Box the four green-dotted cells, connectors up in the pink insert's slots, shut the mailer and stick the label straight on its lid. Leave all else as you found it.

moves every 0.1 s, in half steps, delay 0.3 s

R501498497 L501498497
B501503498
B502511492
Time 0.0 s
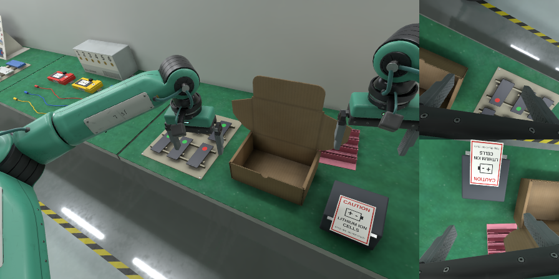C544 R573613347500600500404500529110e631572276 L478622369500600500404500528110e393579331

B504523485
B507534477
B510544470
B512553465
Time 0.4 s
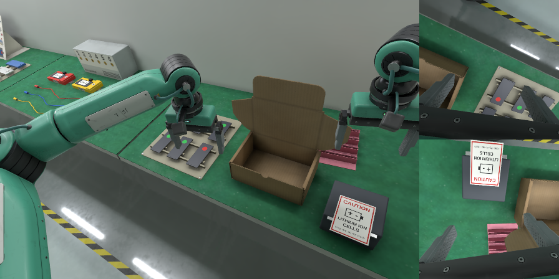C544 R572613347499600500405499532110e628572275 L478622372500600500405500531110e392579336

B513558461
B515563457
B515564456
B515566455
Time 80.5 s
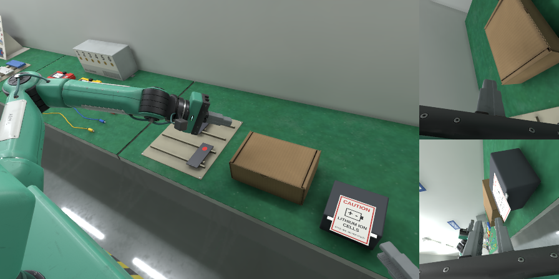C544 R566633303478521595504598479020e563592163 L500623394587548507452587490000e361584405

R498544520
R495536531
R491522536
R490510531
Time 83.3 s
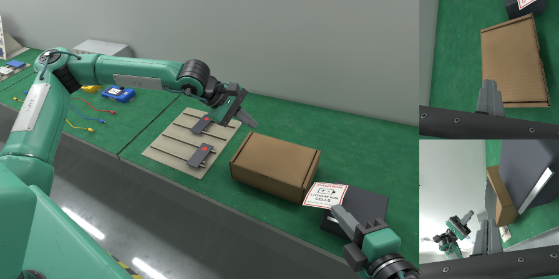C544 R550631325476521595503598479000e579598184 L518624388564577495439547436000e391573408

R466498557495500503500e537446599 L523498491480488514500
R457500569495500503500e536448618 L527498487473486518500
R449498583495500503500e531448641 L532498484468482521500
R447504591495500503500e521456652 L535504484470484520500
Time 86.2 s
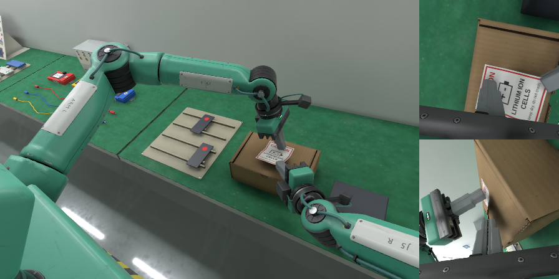C544 R530639364479528594496596471000e590580248 L536644383524596490448504415000e432573400

hold
R499498503
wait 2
R498500504
hold
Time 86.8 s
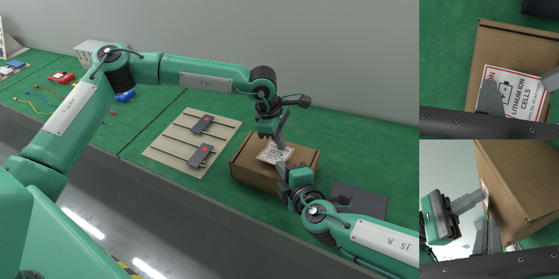C544 R530639364479528594496596471000e590580248 L536644383524596490448504415000e432573400

hold
R498498504500500500514 L497514499
R499496503
R499494498
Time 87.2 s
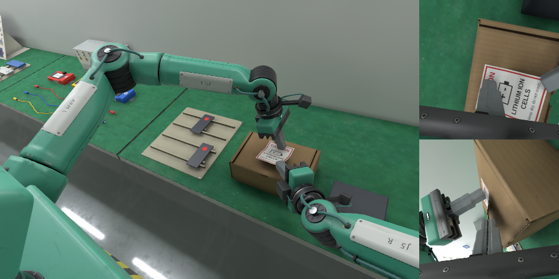C544 R530639365479528594496596471000e590580248 L536644383524596490448504415000e432573400

R500490488 L497512499
R506484471
R514474453
R525462444e503498410 L497508499
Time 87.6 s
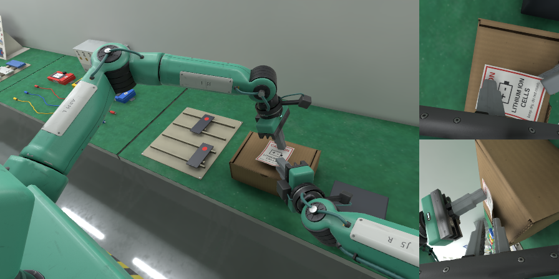C544 R530638364479528594496596471014e590579247 L536644383524596489448504415000e432573400

R536452447e499498399 L496504498
R543444450e489488402 L492496491
R545442451500500500540e483478403 L484492481
R542444453500500500540 L476492467
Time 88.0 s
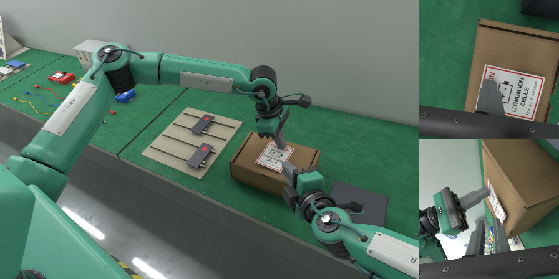C544 R535632354479527594496596471014e591578229 L536644383524596489448504415000e432573400

R536450458500500500540 L471498459
R520468475500500500522 L480508470
R508486491 L490514487e504502500
L496514498e506502499
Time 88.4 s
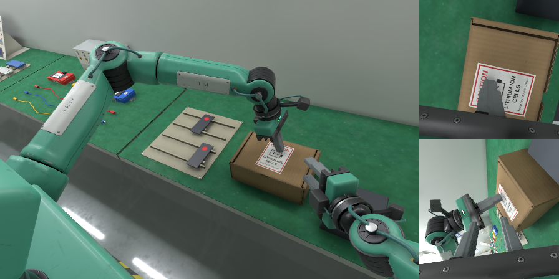C544 R545619343479527594496596471066e586573209 L532643377524597489448503415000e429571400

L496512498
hold
hold
hold
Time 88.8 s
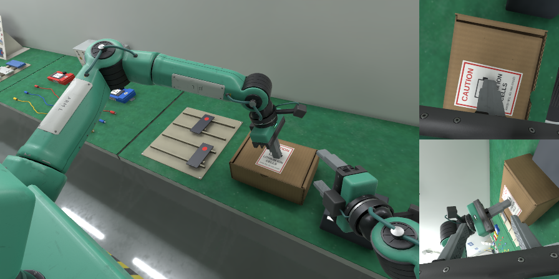C544 R546618342479527594496596471070e586573207 L531644376524596489448504415000e429570400

hold
L496506498
L495500496
L490496487
L484492477
L477492469
L475500466
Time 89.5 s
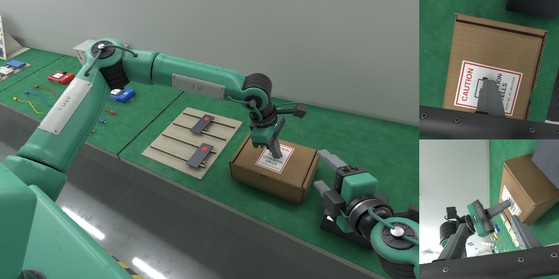C544 R547618342479527594495596471070e586573207 L531644375524597489448504415000e429570400

L483510475
L491514489
L496512498
hold
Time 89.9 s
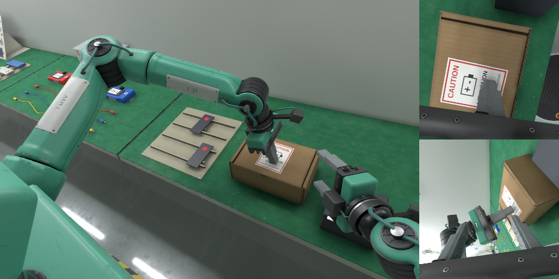C544 R546618342479527594496596471070e586573207 L527644368524596489448504415000e427568400

hold
hold
hold
hold
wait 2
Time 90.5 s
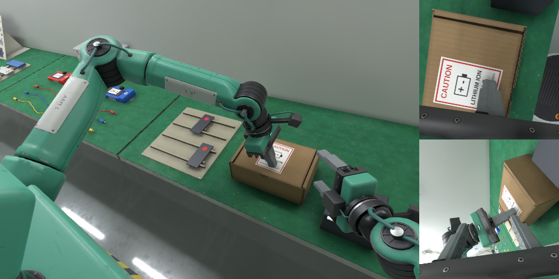C544 R546618342479527594496596471070e586573207 L527644368524596490448504415000e427568400

hold
hold
R497498499
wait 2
L497504499
L495492499498500501540
L489470502497500499540
L482448506497500495540
R495496499 L468434509495500491540
L457428513493500488529e427482514
L451430519491500484500e417488516
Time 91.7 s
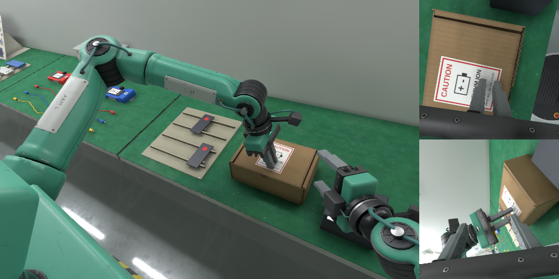C544 R547618342479527594495596471070e586573207 L526641369525596488448503415034e424566401

L453436518491500484500
L461452513493502488500
L475468508494502494500
L488486503
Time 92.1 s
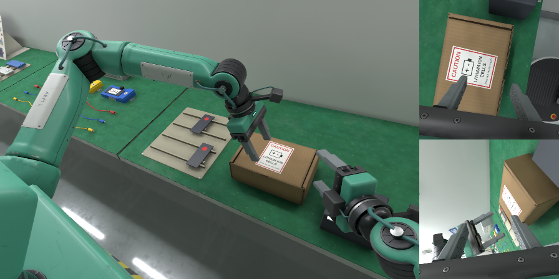C544 R546618342479527594496596471070e586573207 L517626372534593484449504414070e407563404

L496494500
hold
hold
hold
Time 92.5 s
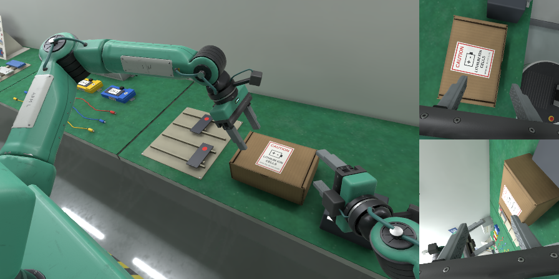C544 R546618342479527594496596471070e586573207 L513621373537591480448503415070e402564405

hold
L497500499
L496500500
hold
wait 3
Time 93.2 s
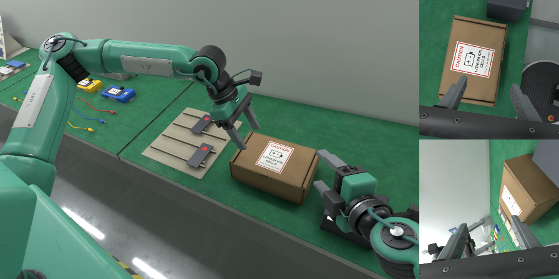C544 R546618342479527594496596471070e586573207 L512621373537591480448503415070e401564405

hold
hold
hold
hold
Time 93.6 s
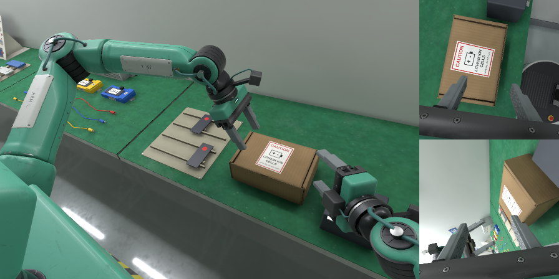C544 R546618342479527594496596471070e586573207 L512621373537591480448503415070e401564405

hold
hold
hold
hold
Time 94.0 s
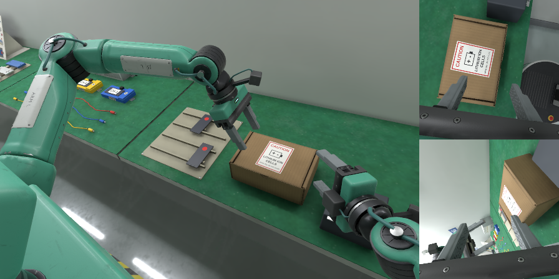C544 R546618342479527594496596471070e586573207 L512621373537591480448503415070e401564405

done
